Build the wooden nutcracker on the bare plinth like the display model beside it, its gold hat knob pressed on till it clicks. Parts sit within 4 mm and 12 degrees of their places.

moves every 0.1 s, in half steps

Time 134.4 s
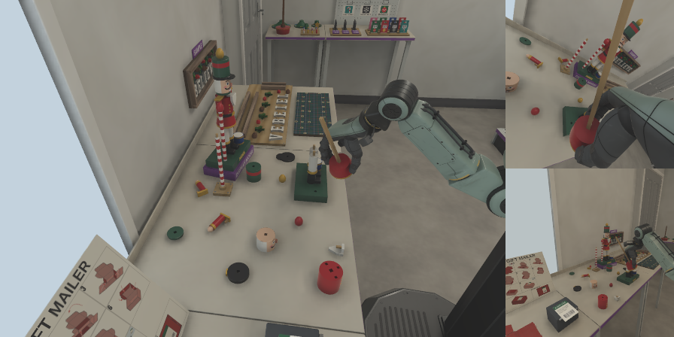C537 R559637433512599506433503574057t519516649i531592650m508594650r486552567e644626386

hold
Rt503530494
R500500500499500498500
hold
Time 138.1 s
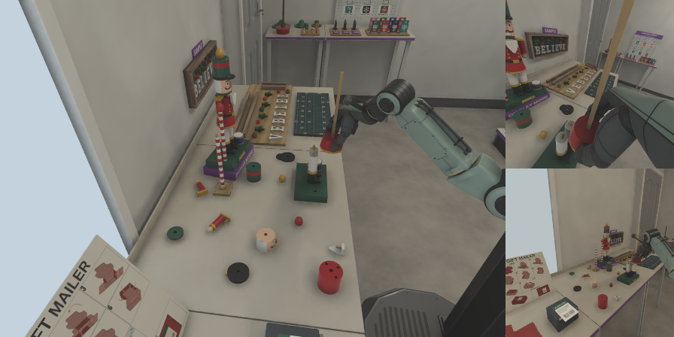C537 R561637464460592503507500600057t520517649i531592650m508594650r486552567e645626383

R478498505
R464500506
R456500508
R457500510
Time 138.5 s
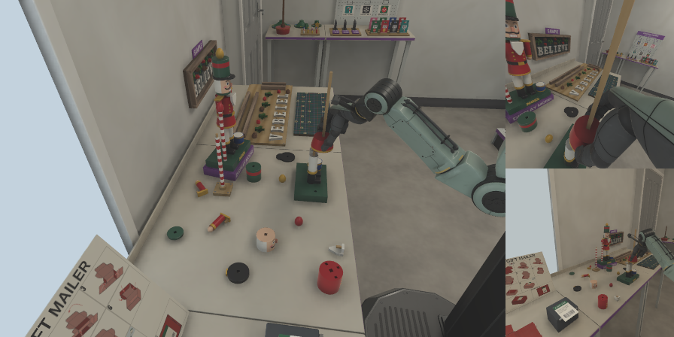C537 R552637465460592503507499600057t520517649i531592650m508594650r486552567e640626387

R465498508
R477500504500500500500
R488506502
R494508501
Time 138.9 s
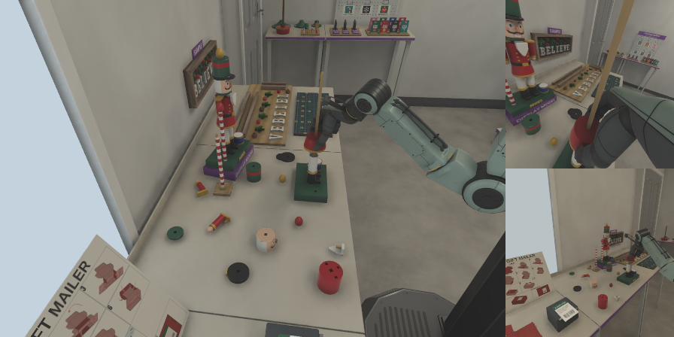C537 R548638467461592503507500600057t520517649i531592650m508594650r486552567e635626390

R498510501
R502510499
R502510499
hold
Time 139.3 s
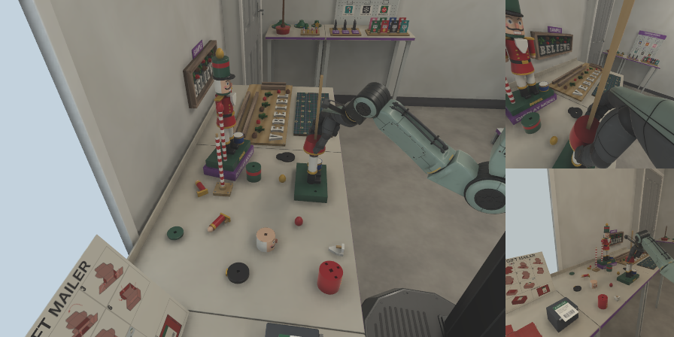C537 R548640466461592503507500600057t520517649i531592650m508594650r486552567e636626390

hold
hold
R500506500
R500512500
R500512500
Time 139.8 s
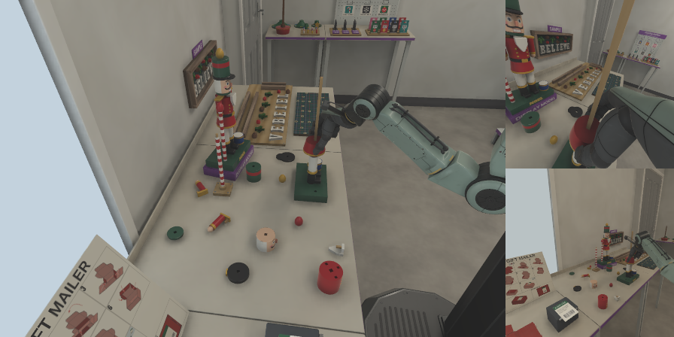C537 R548642466461592503507500600057t520517649i531592650m508594650r486552567e637626389

R500508500
R502506499
hold
hold
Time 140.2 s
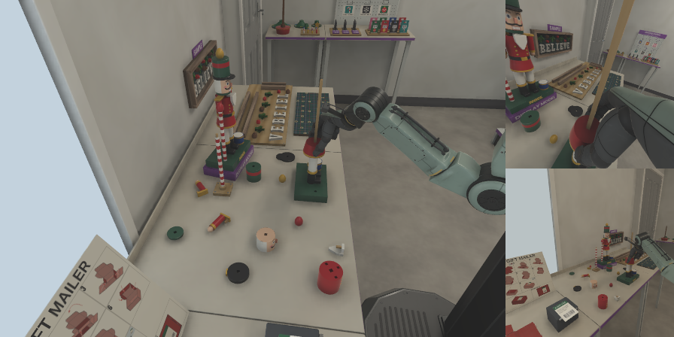C537 R548643466461592503507500600057t520516649i531592650m508594650r486552567e637626389

R500500500t501522496i498488498m500489497
Rt500508499i499496499m500496499
Rt500499500i500501500m500501500
hold
Ri500501500m500501500
Rt501500500m500501500
Rt500498500i500503500m500503500
Rt500494500i500508500m500507500r500498503
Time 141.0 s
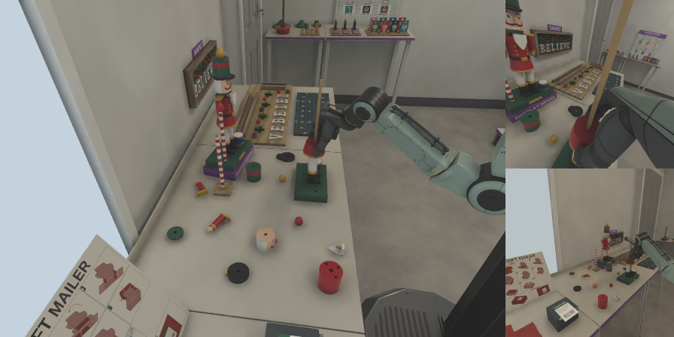C537 R548643466461592503507500600063t521514649i531595650m508597650r486552567e637626389

Rt499496500m500505500r500497507
Rt499499500i500504500m500502500r500497508
Rr500499507
Rr500499505
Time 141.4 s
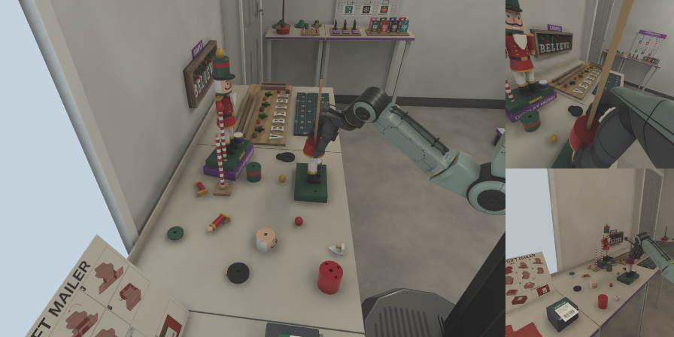C537 R548643466461592503507500600072t520510649i531601650m508601650r487549576e637626389

R500498500t500501500i499499500r500500503
R509490500r500500502
R522482499
R536474499
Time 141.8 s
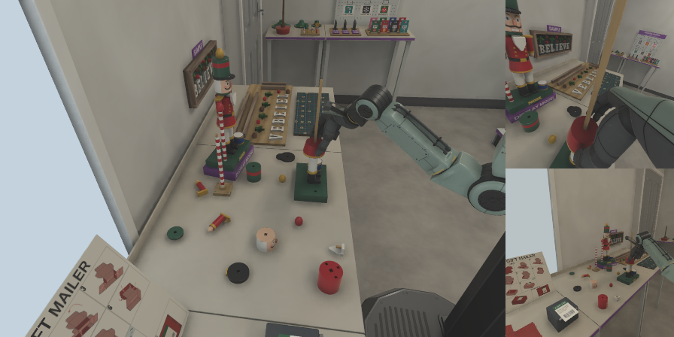C537 R550641466461592503507500600071t520511649i530601650m508601650r487549580e638626388

R540468498
R536472499
R524482498
R511490499
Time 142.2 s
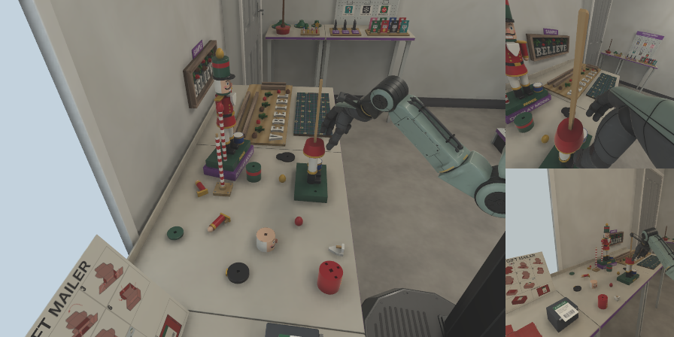C537 R558635466460592503507500600071t520511649i530601650m508601650r487549580e641626386

hold
R500500500
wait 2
Rt500498501i499504501m499494498
Rt500490501i496512501m498475488
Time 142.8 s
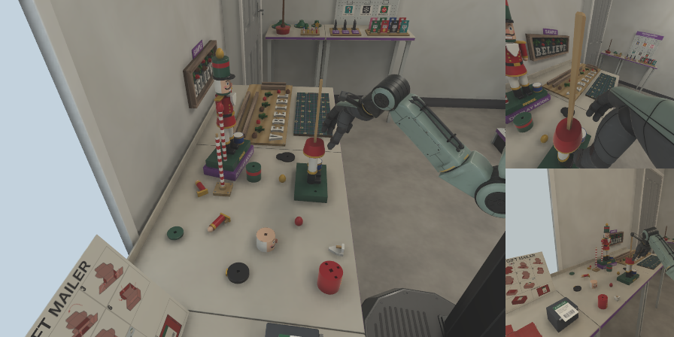C537 R558635466461592503507500600071t520511649i530602650m508599649r487549580e641626386

Rt500482500i493519500m498460467
Rt500481498i493517498m500462452
Rt500487498i495510497m499480458
Ri496505498m501493480
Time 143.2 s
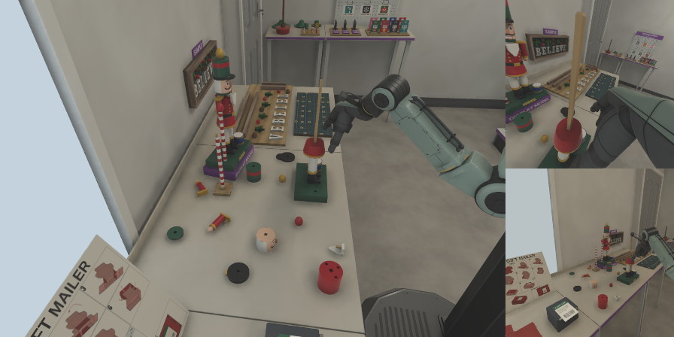C537 R558635466461592503507500600079t519489648i523621650m506554599r487549580e641626386

Ri497504498m501498492
Rm501500496
hold
R500498500t500501500i499499500m500500498
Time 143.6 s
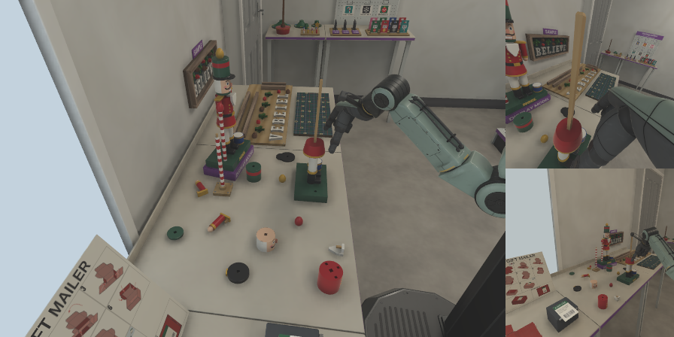C537 R558635466461592503507500600080t519487648i520621650m508553590r487549580e641626386

R500488500500494500500t500505501i499496500m500500499
R502476499500488500500t500508501i500494500
R504466498499484503500t500509501i500494499
R505460497500478504500t500510500
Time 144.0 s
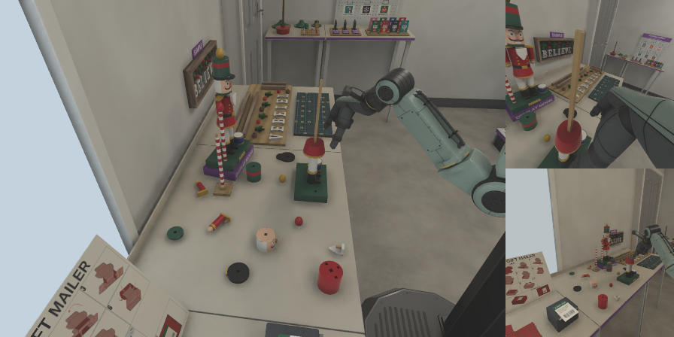C537 R558630465460592500499500600067t520496649i519610652m508553590r487549580e640626387

R508460493500474504500t500510500i500499498
R509460488499472503500t500510500i500497499
R511462483497468504500t500509499i500493500
R514466479498466505500t500510493i500491495
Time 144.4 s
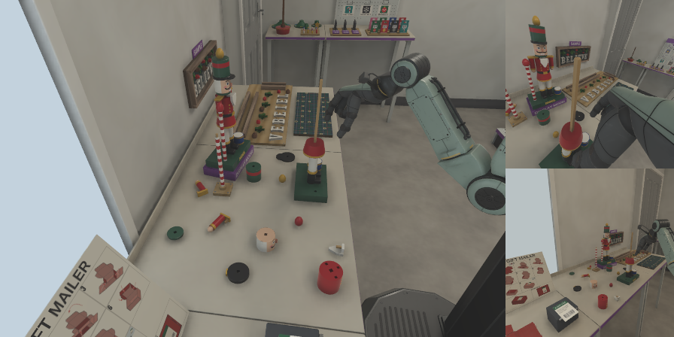C537 R560621462458590491478500597051t520509649i519605650m508553590r487549580e639626389

R518472474498464505500t501510487i501490489
R518478470497464504500t500503495i500495493
R513482465497464504500i500497492
R511486462496464505500t500501496
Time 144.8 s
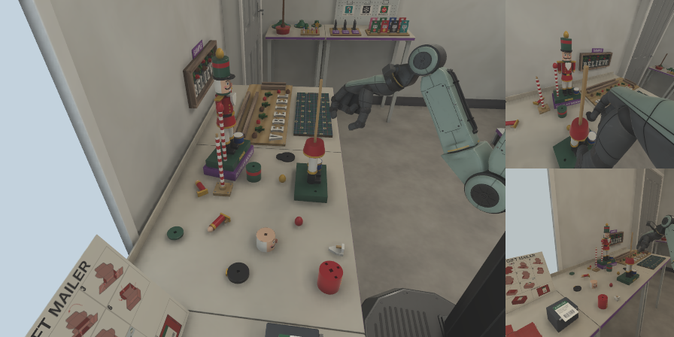C537 R564616455459589479452499588039t520516641i520595640m508553590r487549580e638626389

R509492458495464503500t500507494i500497501m500500499r500500499
R503494455496462502500t500501497i500500499m500499500r500499500
R494492451496462502500t500499499m500500501r500500501
R485492447497464499500m500500501r500500501
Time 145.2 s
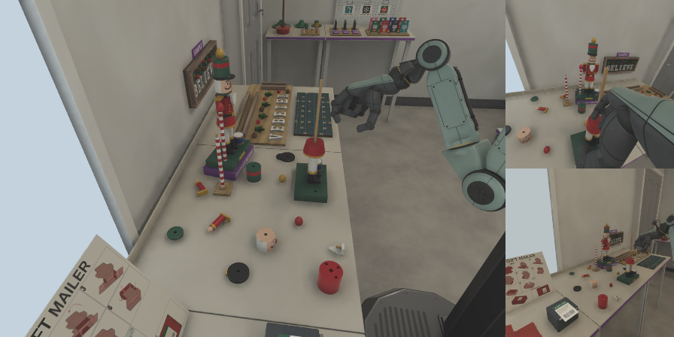C537 R564614445465587466429499571035t520519636i520593637m508552590r487548580e638626391

R472494445497464499500
R462494443498464501500
R449492441498464501500
R437492439497462499500
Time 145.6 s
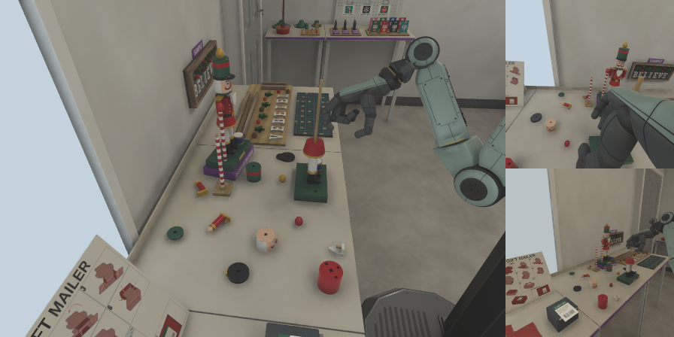C537 R557612432476587458413500549035t520519636i520594636m508552590r486548580e634625396

R424492437499464498500
R415494437500464500500
R411496437498464501500
R409498438498466501500
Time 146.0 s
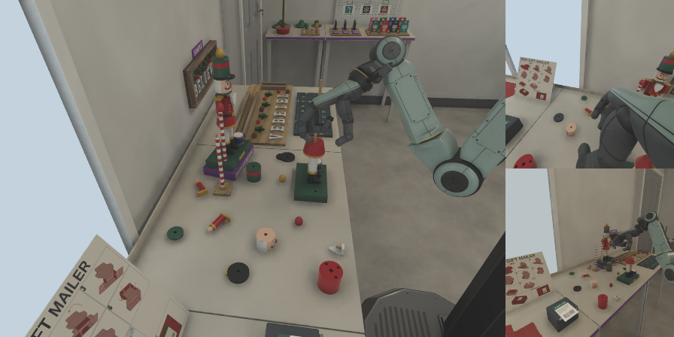C537 R540611418490587453402501522035t520519636i520594636m508552590r486548580e622623403

R407500439501466502500
R407502439501464502500
R411506442501464502500
R414510442498466501500
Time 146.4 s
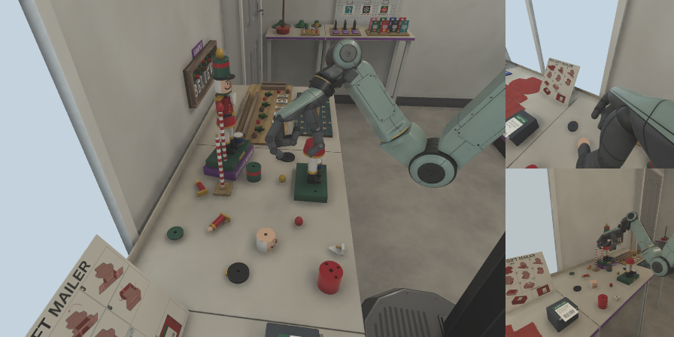C537 R521611405504588453400501493035t520519636i520594636m508552590r486548580e606618406

R417512445498466501500
R423512447499466503500
R429514450501466502500
R432516451500466500500
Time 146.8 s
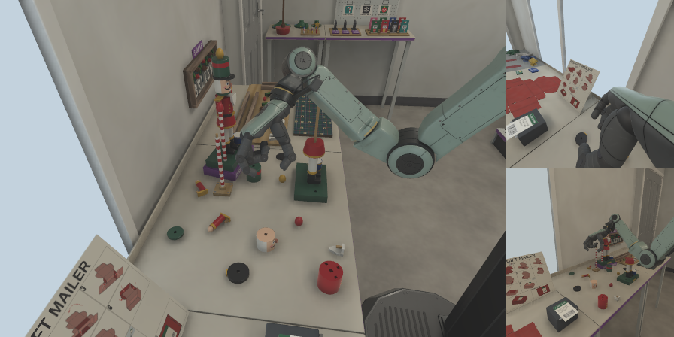C537 R505614394517588455406501466035t520519636i520594636m508552590r486548580e590611407

R437516452498466501500
R442516457499464503500
R448516460501464502500
R455516463500466500500
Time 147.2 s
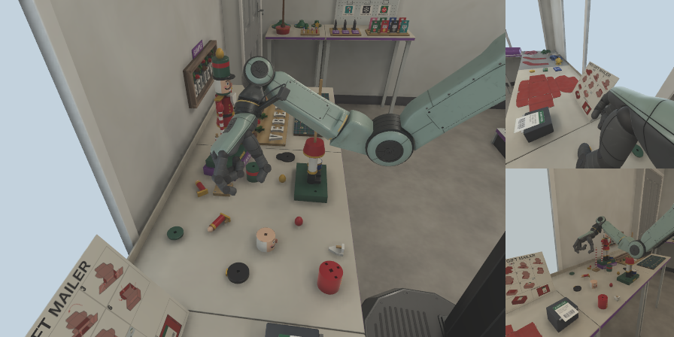C537 R493618385529587461419500441035t520519636i520594636m508552590r486548580e575600406

R461516467500466500500
R466514471500466500500
R473512476500468500500
R480510481500470500500
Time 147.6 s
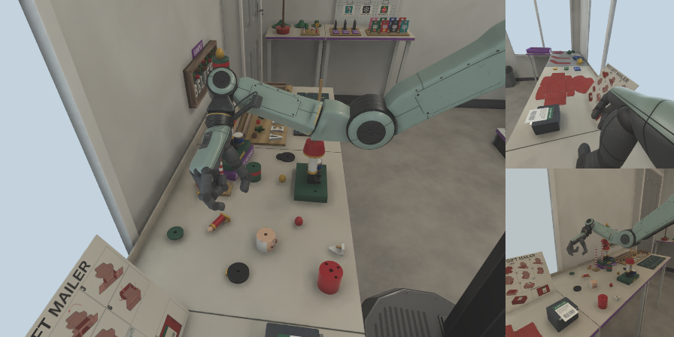C537 R486621379539587469438500422035t520519636i520594636m508552590r486548580e561587405

R483506486500472500500
R487504489501472502500
R493502492501478502500
R498500496500484500500
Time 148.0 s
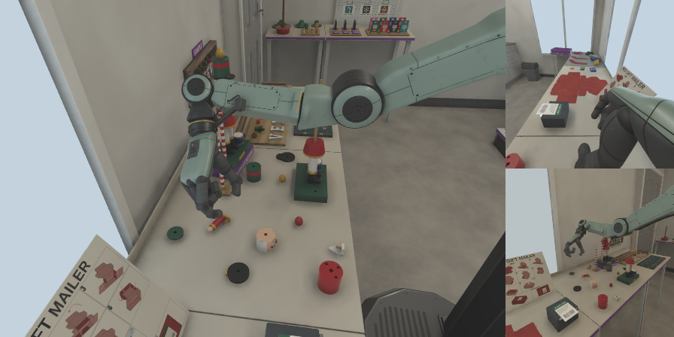C537 R483622377545586478455500411035t520519636i520594636m508552590r486548580e552572403

R500500500500492500500
hold
R500500500
hold
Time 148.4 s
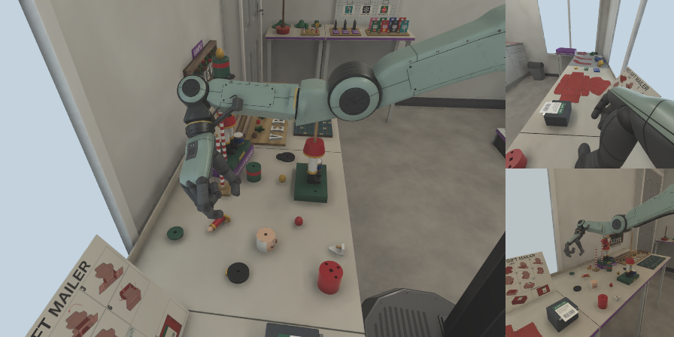C537 R483622377546586479458500409035t520519636i520594636m508552590r486548580e550569403

hold
R500502500
R500510500e498508501
R500520500e498520501
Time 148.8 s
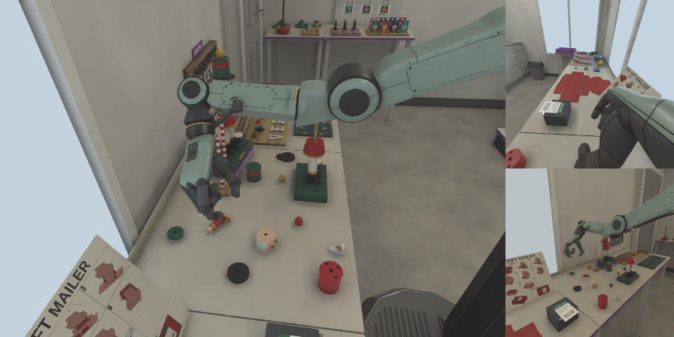C537 R483624377546586479458500409035t520519636i520594636m508552590r486548580e550570403

R500530500e500530500
R500536500e498534501
R500546500e498534501
R500546500e498534501
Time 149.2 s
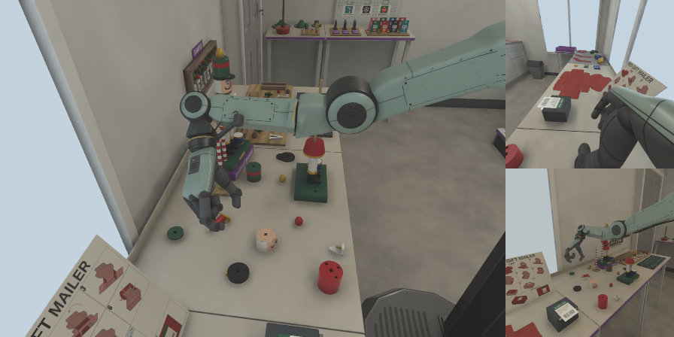C537 R483633377546586479458500409035t520519636i520594636m508552590r486548580e550577403

R500540500e498534501
R500532500e500536500
R500530500e500536500
R500532500e498534501
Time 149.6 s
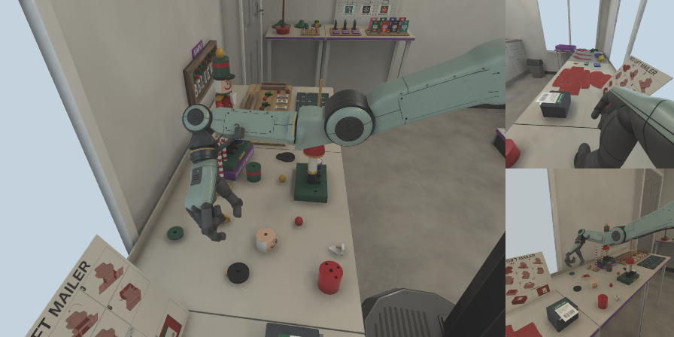C537 R483640377546586479458500409035t520519636i520594636m508552590r486548580e550585403

R500534500e498534501
R500536500e498534501
R500532500e500534500
R500532500e500534500
